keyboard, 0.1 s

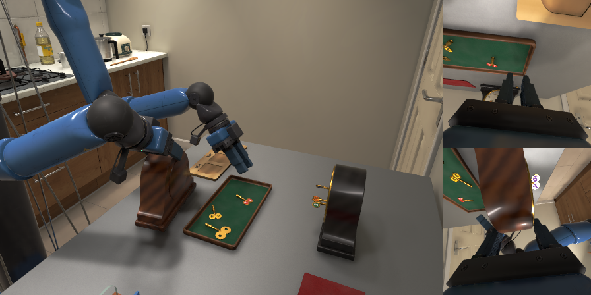R -135 336 673, 23 64 73, -95 0 30, 65. L 63 427 766, 54 79 -28, 49 -3 87, 20. Base. Camera 493, 0 44 90, 100 0 0

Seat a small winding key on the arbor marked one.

R> x8 L> a2 r1 s14 i4 e3 j7
